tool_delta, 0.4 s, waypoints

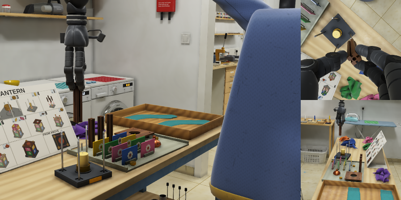R -221 171 1140, 0 100 -2, -1 -2 -100, 11, tips 0 -17 176, 15 17 178, -15 16 178. Camera 506, 0 19 98, 100 -2 0

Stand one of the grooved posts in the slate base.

R500498540499500500489t500511496i500492497m500492497
